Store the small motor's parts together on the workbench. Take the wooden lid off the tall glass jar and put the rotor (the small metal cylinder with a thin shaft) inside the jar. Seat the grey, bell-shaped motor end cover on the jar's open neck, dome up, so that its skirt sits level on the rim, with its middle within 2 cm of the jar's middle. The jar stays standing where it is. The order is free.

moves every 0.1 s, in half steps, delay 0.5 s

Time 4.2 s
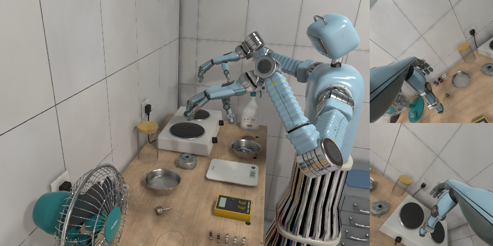C524 R541598602500600500403500526108t516523626i525655627m507655627r489656622l472656603e608581656 L526597489500600500597500474108t516477626i525345627m507345627r489344622l472344603e596603436

hold
R500498500
L500506500
Re498504498 L500512500e504508497
Re496510499 L500518500e503512495
R502498500e493512497 L500522500e501518496
Re493512497 L500524500e502522498
Re493512497 L502528502e502526498
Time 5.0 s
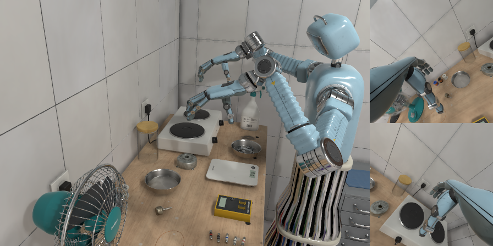C524 R540598602500600500403500526108t516523626i525655627m507655627r489656622l472656603e608581656 L526597488500600500597500474108t516477626i525345627m507345627r489344622l472344603e596604436

Re491514495 L502534502e500532498
Re489518494 L500540500e500536498
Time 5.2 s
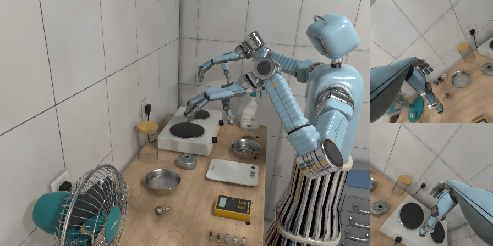C524 R540598602500600500403500526108t516523626i525655627m507655627r489656622l472656603e607582656 L526599488500600500597500474108t516477626i525345627m507345627r489344622l472344603e597605435

Re489518494 L500540500e500538498
Re489518494 L500540500e498540498
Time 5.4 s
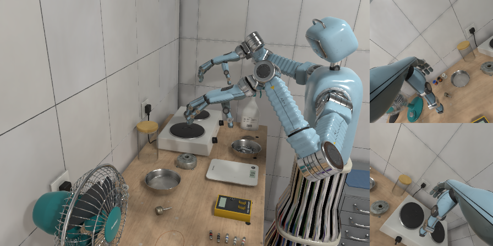C524 R541598602500600500403500526108t516523626i525655627m507655627r489656622l472656603e606583656 L526602488500600500597500474108t516477626i525345627m507345627r489344622l472344603e597608435

Re489518494 L500542500e496542501
Re489518492 L500542500e498542500
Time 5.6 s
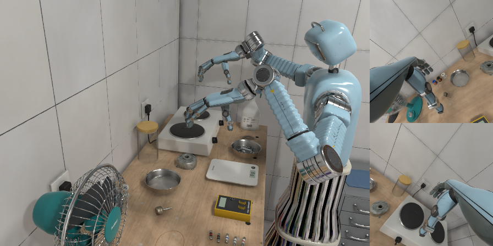C524 R541598602500600500403500526108t516523626i525655627m507655627r489656622l472656603e606585655 L526606489500600500597500474108t516477626i525345627m507345627r489344622l472344603e597611435

Re489518492 L502542500e498540500
Re489518492 L502540500e496540501
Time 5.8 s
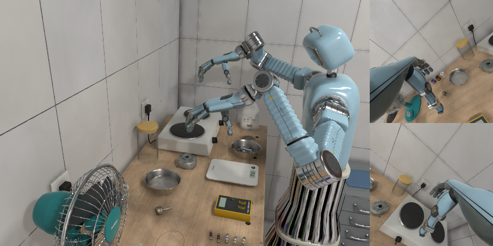C524 R541598602500600500403500526108t516523626i525655627m507655627r489656622l472656603e604587654 L526610489500600500597500474108t516477626i525345627m507345627r489344622l472344603e597616435

Re489518492 L500536500e496538501
Re489516494 L500532500e496534501
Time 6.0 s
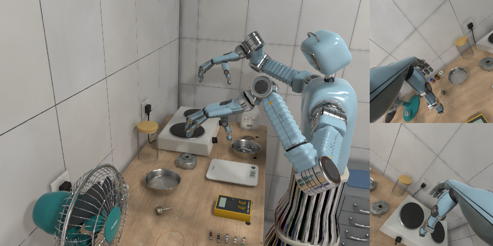C524 R541598602500600500403500526108t516523626i525655627m507655627r489656622l472656603e603589654 L526615489500600500597500474108t516477626i525345627m507345627r489344622l472344603e597620434

Re491514493 L502530500e498530500
Re493512495 L502528502e498528500
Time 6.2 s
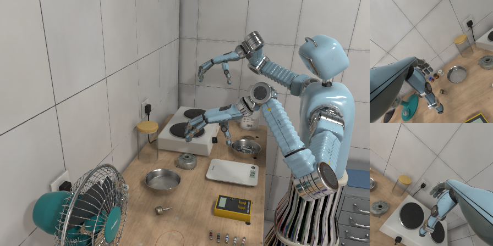C524 R541598602500600500403500526108t516523626i525655627m507655627r489656622l472656603e602591653 L526620489500600500597500474108t516477626i525345627m507345627r489344622l472344603e597625434

R500502502e493510497 L500520500e498522500
Re495508497 L502516500e498516500
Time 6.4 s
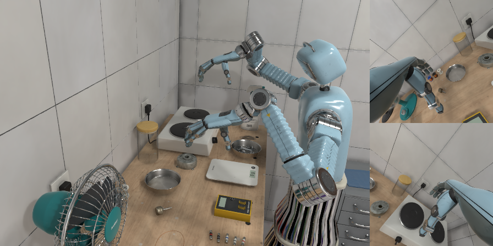C524 R541598602500600500403500526108t516523626i525655627m507655627r489656622l472656603e600593652 L526624489500600500597500474108t516477626i525345627m507345627r489344622l472344603e596630434

R500502500 L502512500
hold
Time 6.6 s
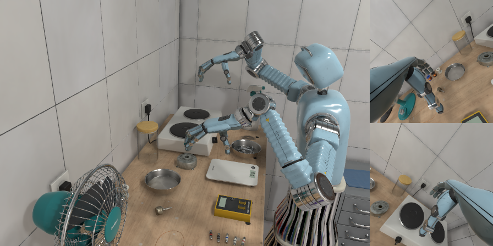C524 R541598602500600500403500526108t516523626i525655627m507655627r489656622l472656603e599594651 L526628488500600500597500474108t516477626i525345627m507345627r489344622l472344603e596633434

hold
L502500502
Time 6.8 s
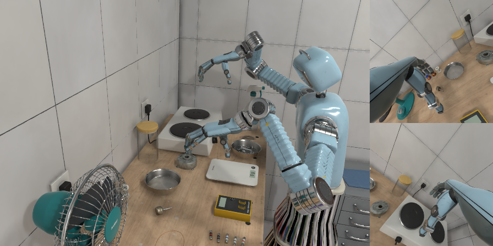C524 R541598602500600500403500526108t516523626i525655627m507655627r489656622l472656603e599595651 L526630489500600500597500474108t516477626i525345627m507345627r489344622l472344603e596636434

hold
hold
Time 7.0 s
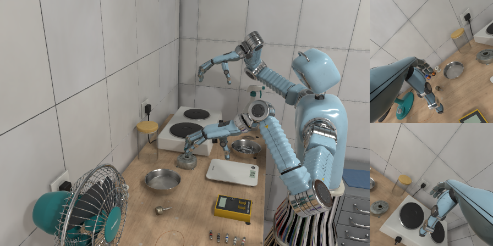C524 R541598602500600500403500526108t516523626i525655627m507655627r489656622l472656603e598596650 L526632488500600500597500474108t516477626i525345627m507345627r489344622l472344603e596637434

R505502503 L498500502
R517512518500502500500e525498521 L485500522500496502500
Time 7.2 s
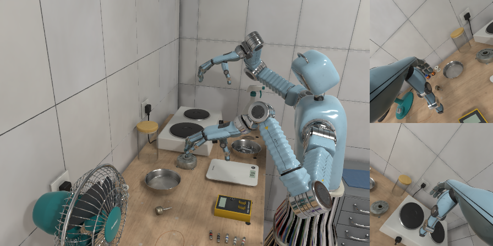C524 R541598602500600500403500526108t516523626i525655627m507655627r489656622l472656603e598596650 L526632488500600500597500474108t516477626i525345627m507345627r489344622l472344603e596637434

R531524536500506500500e557490542 L470502547501492504500
R546534552500508500500e583486555 L459502567499490504500
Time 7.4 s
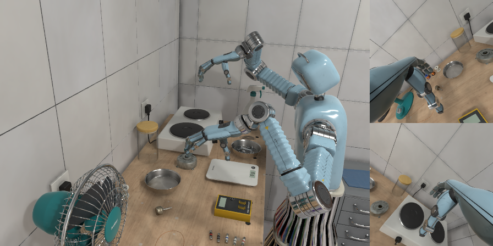C524 R541598602500600500403500526108t516523626i525655627m507655627r489656622l472656603e598596650 L526632489500600500597500474108t516477626i525345627m507345627r489344622l472344603e596637434

R557538558500510500500e601486558 L453500578499488506500
R559544562500510498500e609492553 L451502578501486508500e438454533
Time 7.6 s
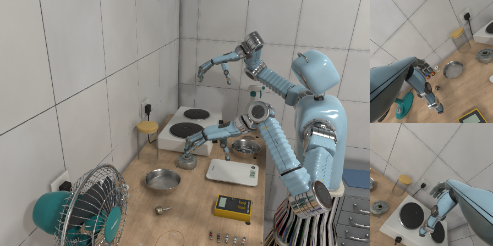C524 R541598602500600500403500526108t516523626i525655627m507655627r489656622l472656603e599596651 L526632489500600500597500474108t516477626i525345627m507345627r489344622l472344603e596637434

R557544560498510498500e603506544 L448504576503486508500e415504557
R555544561498510498500 L445504583503486508500
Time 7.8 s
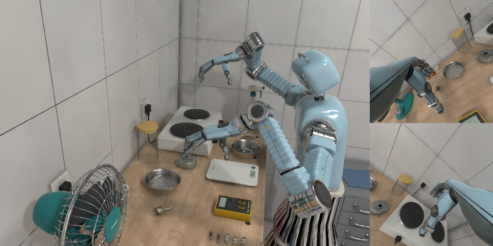C524 R543600604500600500404500527108t516523626i525655627m507655627r489656622l472656603e604595655 L524633492499600500597501476108t516477626i525345627m507345627r489344622l472344603e594633435

R558544564500510498500 L442504589501486508500
R555540559500510500500 L443502593499486510500
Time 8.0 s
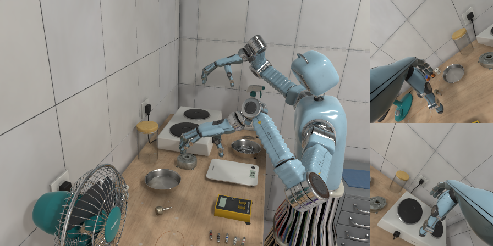C524 R548604610499600501405499531108t516523626i525655627m507655627r489656622l472656603e615594661 L519633499498600499598501480108t516477626i525345627m507345627r489344622l472344603e589623437

R545530544500508500500 L443502593499486510500
R528518526 L440504591501486508500
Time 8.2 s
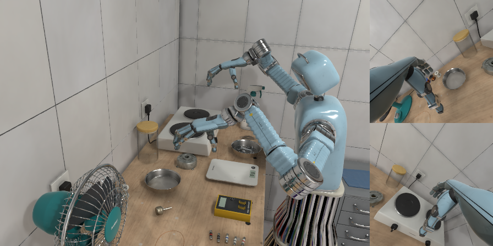C524 R555609617500600500406499534108t516523626i525655627m507655627r489656622l472656603e627594667 L513633508496600499599504486108t516477626i525345627m507345627r489344622l472344603e580623443

R510508511500502498500 L440504591501486508500
L440504591499486510500
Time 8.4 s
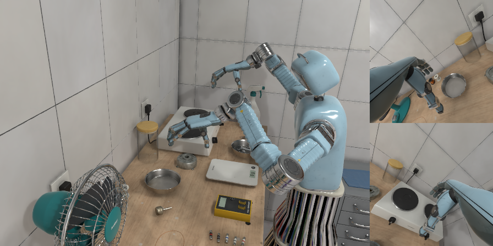C524 R561614624500600500407500538108t516523626i525655627m507655627r489656622l472656603e639596670 L506634517494600500599506491108t516477626i525345627m507345627r489344622l472344603e569625452

R500498500 L440504591499486510500
L442504591501486508500
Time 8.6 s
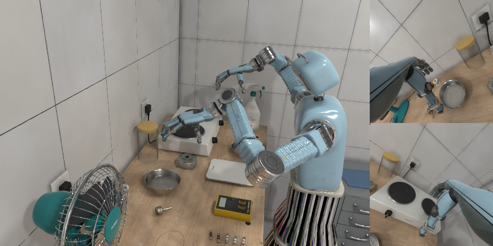C524 R567618630499600500409499541108t516523626i525655627m507655627r489656622l472656603e650596671 L500634527491600499600509497108t516477626i525345627m507345627r489344622l472344603e560627464

L443504593501486510500
R500500500 L442504591499486510500
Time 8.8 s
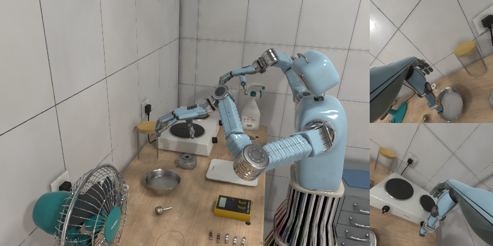C524 R569620632500600500409499542108t516523626i525655627m507655627r489656622l472656603e653596671 L493634537489599498599511502108t516477626i525345627m507345627r489344622l472344603e554627476

L442504589499486510500
L451502580501488510500
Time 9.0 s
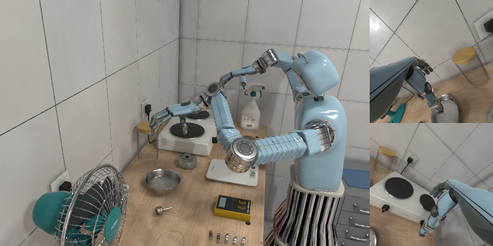C524 R569620633500600500410500543108t516523626i525655627m507655627r489656622l472656603e653596671 L486635546486599497599514508108t516477626i525345627m507345627r489344622l472344603e549627487

L462502562501490508500
L477502538501494506500
